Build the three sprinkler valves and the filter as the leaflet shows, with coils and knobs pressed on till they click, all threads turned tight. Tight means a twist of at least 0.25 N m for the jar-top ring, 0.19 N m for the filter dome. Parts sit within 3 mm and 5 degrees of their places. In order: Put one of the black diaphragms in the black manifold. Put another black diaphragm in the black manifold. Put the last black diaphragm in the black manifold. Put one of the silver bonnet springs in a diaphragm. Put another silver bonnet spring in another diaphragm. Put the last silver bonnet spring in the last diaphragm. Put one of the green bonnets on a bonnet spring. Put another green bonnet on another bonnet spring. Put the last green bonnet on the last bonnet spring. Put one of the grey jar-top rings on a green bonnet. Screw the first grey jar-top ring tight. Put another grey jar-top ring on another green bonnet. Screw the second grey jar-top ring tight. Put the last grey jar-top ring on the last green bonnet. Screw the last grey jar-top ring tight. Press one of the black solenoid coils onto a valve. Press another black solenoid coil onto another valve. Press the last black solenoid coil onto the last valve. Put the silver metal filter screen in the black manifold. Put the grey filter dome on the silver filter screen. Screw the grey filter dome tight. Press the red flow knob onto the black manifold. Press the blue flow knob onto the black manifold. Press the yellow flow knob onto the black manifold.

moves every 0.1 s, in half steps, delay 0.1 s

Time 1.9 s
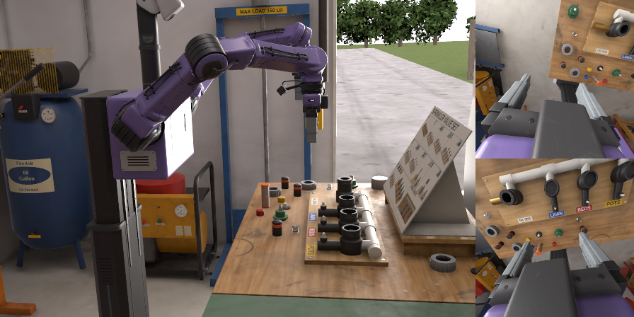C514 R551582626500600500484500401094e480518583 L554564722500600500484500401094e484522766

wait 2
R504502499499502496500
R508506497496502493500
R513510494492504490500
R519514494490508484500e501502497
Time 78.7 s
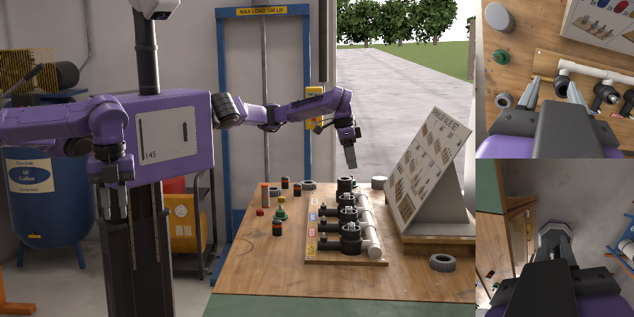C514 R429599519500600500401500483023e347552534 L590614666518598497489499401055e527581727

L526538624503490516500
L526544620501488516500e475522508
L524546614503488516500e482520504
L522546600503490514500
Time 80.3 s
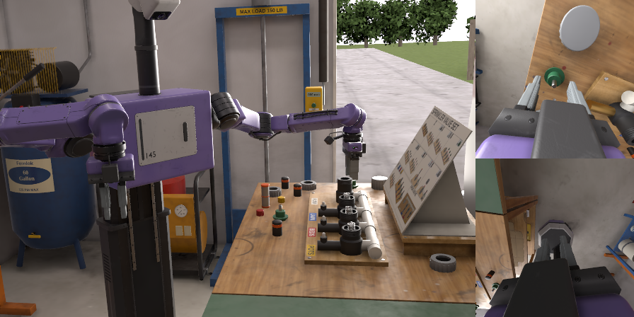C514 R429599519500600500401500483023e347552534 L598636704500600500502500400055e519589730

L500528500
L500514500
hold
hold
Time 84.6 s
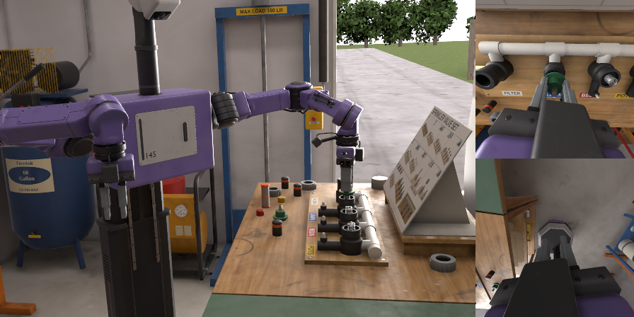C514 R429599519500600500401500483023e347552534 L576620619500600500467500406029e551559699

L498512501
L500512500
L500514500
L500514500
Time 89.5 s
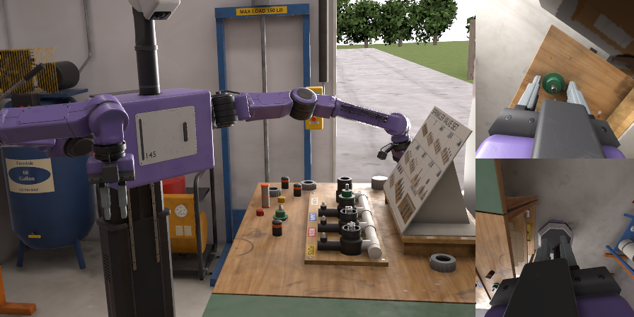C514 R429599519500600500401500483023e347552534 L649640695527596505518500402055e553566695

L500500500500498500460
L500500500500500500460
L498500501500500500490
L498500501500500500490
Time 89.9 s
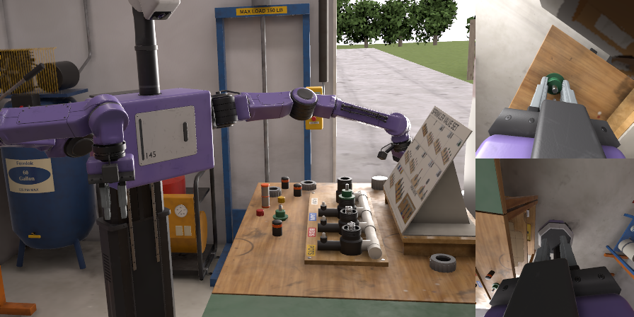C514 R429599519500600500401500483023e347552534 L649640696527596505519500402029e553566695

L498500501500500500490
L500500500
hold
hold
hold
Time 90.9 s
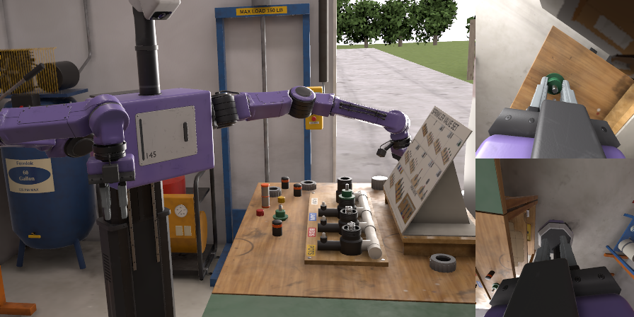C514 R429599519500600500401500483023e347552534 L648636696527596505518500402028e552565698

L425426473500512500500
L415422451500514500500e439550587
L415426430500514500500
L417432419501514502500
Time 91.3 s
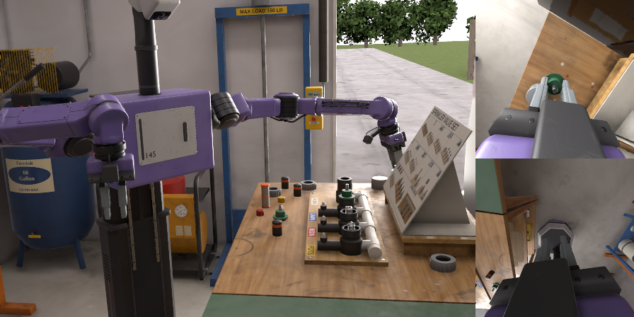C514 R429599520500600500401500483023e347552534 L635623691528596503511500401028e541570715

L421442405501514502500
L423450398501514502500
L425458393501514502500
L426466388499514503500
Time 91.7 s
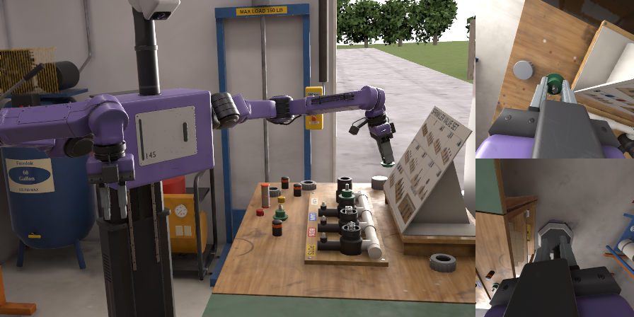C514 R429599519500600500401500483023e347552534 L621613674529596501503501400028e537573720

L429470385499514503500
L430474382499514503500
L429478380501514502500
L431482378501514502500
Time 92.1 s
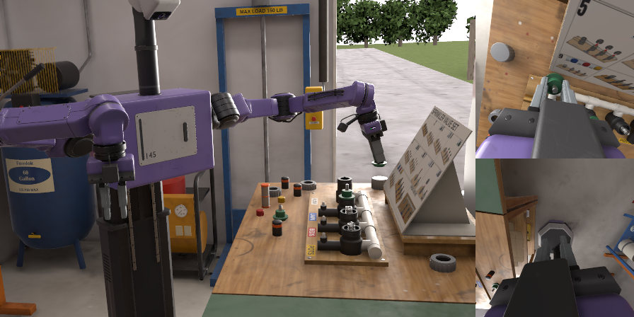C514 R429599519500600500401500483023e347552534 L608607654528596499495500400028e539571718

L431488378499516503500
L432492377499516503500
L433498379498516501500
L433502379500514500500
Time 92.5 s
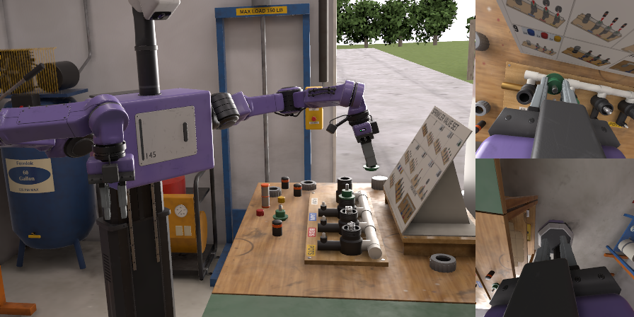C514 R429599519500600500401500483023e347552534 L596605632528596496485501401028e545564711

L433508379498514501500
L433512379499514503500
L433522379499514503500
L434528383498514501500
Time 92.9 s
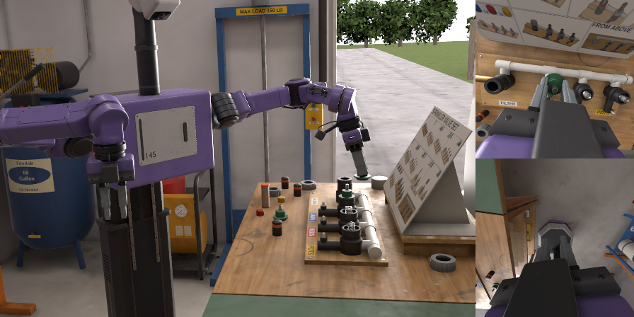C514 R429599519500600500401500483023e347552534 L585606611527596494477501403028e551556698

L438536394498514501500e519478415
L444538409498514501500e515490421
L455536431498510501500
L466530450498508501500
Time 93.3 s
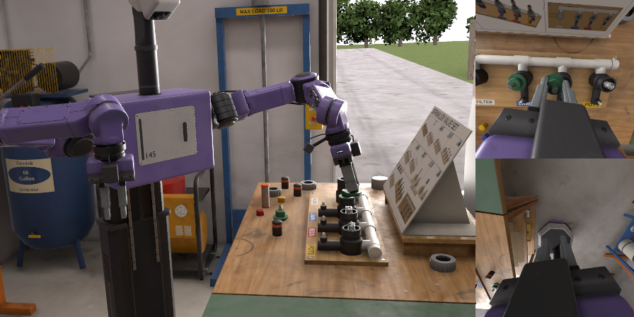C514 R429599519500600500401500483023e347551534 L574613593526596492470501405028e555551682

L480520473
hold
hold
hold
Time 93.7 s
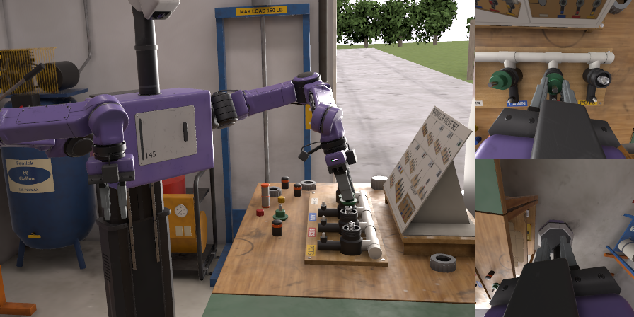C514 R429599519500600500401500483023e347551534 L571616588526596491467500406028e555550676

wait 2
L502504499
L502506499
L500510500
L500512500
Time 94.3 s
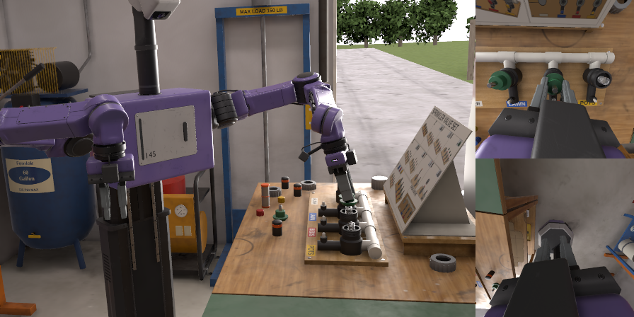C514 R429599519500600500401500483023e347551534 L571616588526596491467500406028e555551676

L500514500
L500514500
L500512500
L500512500
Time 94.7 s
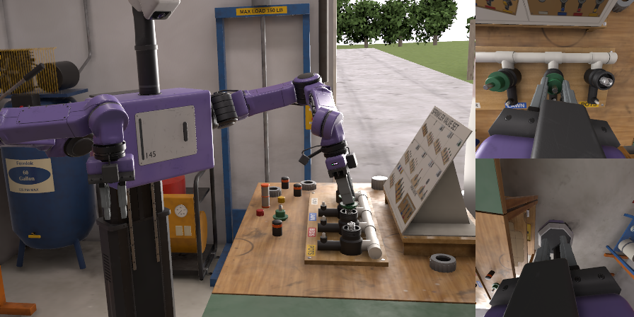C514 R429599519500600500401500483023e347551534 L571619588526596491467500406028e556551676

L500512500
L500514500
L500514500
L500514500
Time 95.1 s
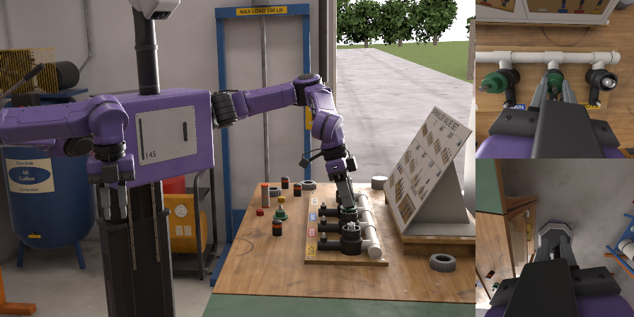C514 R429599519500600500401500483023e347551534 L571621588526596491467500406028e556552675

L498512501
hold
hold
L501502502
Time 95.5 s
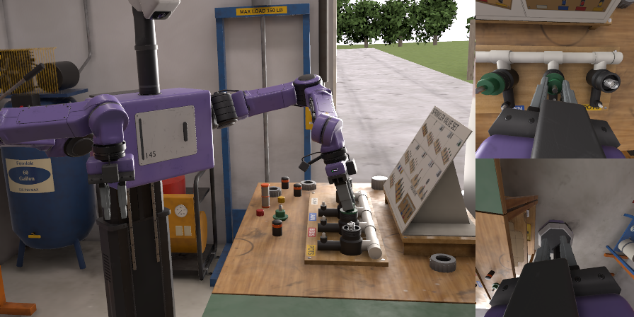C514 R429599519500600500401500483023e347551534 L571623588526596491467500406028e556552675

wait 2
L500502500502500499513
L500498500
L500480500500500500500
L499458503
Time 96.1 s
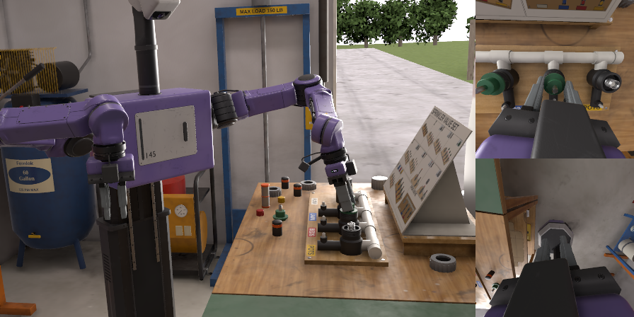C514 R429599519500600500401500483023e347551534 L571623588526596491467500406041e556552675

L493434511501500504500e495486516
L483422523503500509500e494484525
L463422551505500515500e491488548
L442430577507500521500e487492566
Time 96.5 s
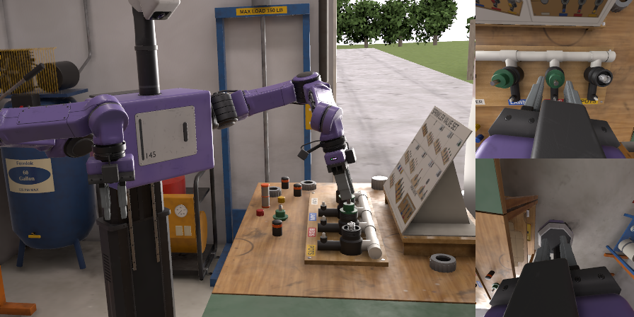C514 R429599519500600500401500483023e347552534 L570613590524597492467500406041e555550678

L428444597510500524500e484504582
L421456603511502526500
L426468597510502524500
L436478585509500520500
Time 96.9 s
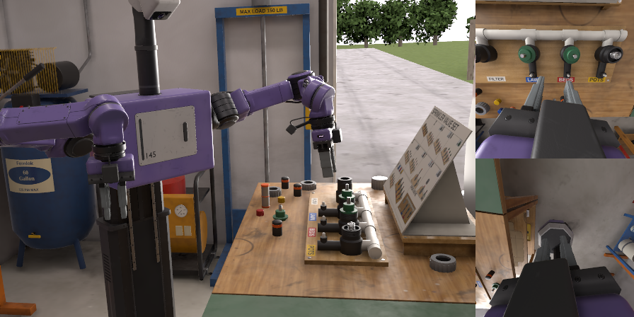C514 R429599519500600500401500483023e347552534 L559602605512599496466500406041e552550691

L451488566508500516500
L465494546506500513500
L481498525
hold
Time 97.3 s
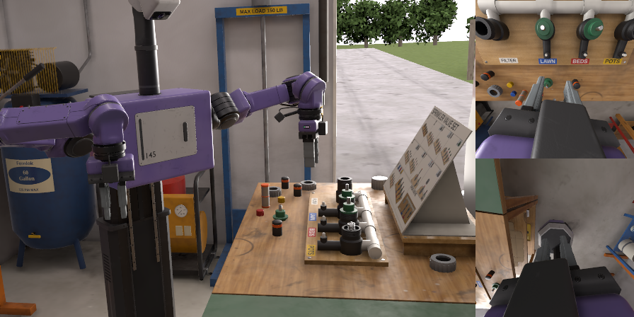C514 R429599519500600500401500483023e347552534 L549599618502600499466500406041e549554701

hold
hold
hold
B500500504
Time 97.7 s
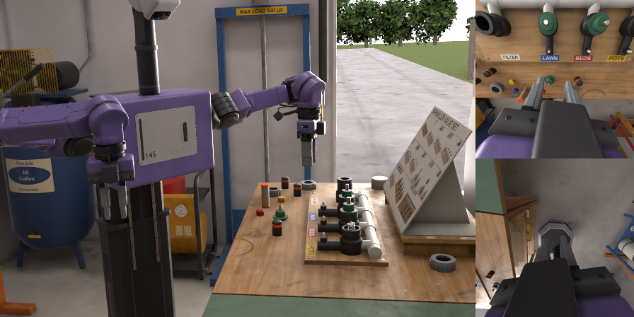C514 R429599519500600500401500483023e347552534 L548599619500600500466500406041e549555702

B500500511
B500500521
L501502502 B500500530
R503500501 B500500538
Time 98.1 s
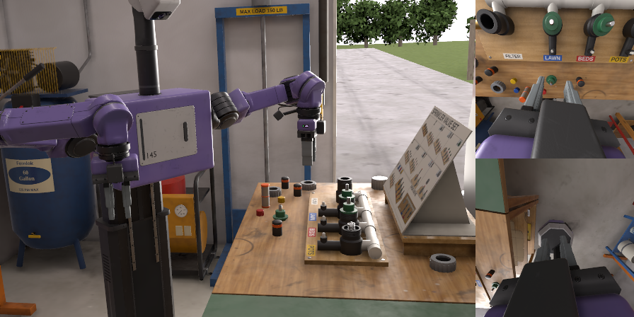C514 R433599519500600500402500480023e350552532 L549599622500600501469501405041e547555705

B500500545
L499500503 B500500552
B500500559
B500500565
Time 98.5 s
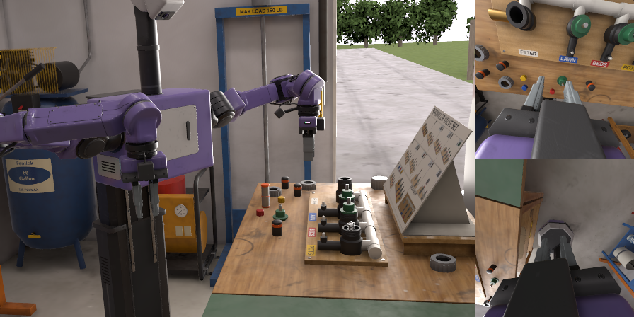C514 R449599521500600500405500468023e365551523 L550600638500600500481500402041e538555720

R503498501 L501500502 B500500571
B500500575
B500500579
B500500582
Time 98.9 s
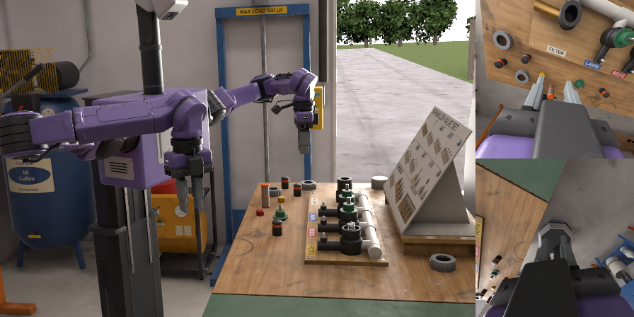C514 R473599528500600500413500450023e391551513 L549600663500600500501500400041e521555742

L499498503 B500500585
B500500586
B500500587
L500500500 B500500586
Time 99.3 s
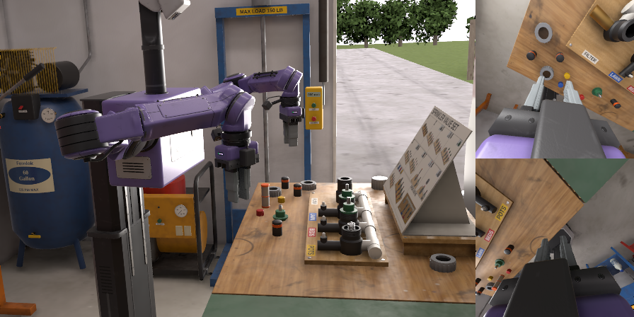C514 R499599543500600500428500431023e423551509 L540599693500600500525500403041e494555762

B500500585
B500500583
B500500580
B500500576
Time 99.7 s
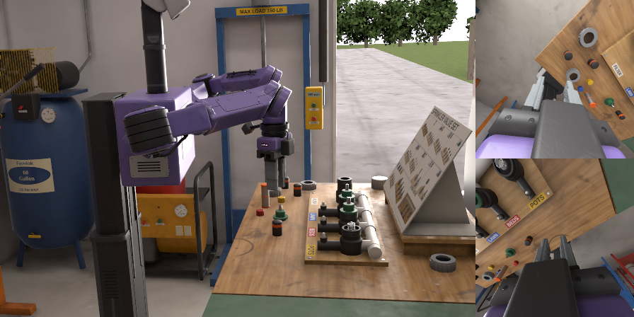C514 R522599564500600500447500415023e456551512 L525599719500600500548500412041e463555775

B500500572
B500500566
B500500560
B500500553
